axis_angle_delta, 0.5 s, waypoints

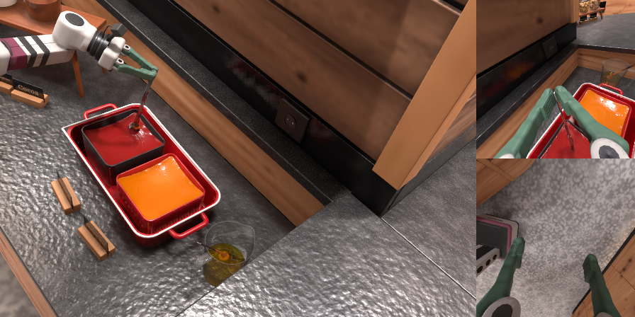R 411 -569 171, 0 0 -100, 0 -100 0, 100. L 371 691 341, 92 -5 -39, -3 -100 5, 2. Camera 519 -242 1082, 8 68 -73, 99 5 16

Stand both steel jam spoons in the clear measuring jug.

right position: 0.0 0.0 0.0
left position: 5.4 -2.4 4.5; rotation: -0.94 -0.06 -0.34 9.0; gripper: 0.0
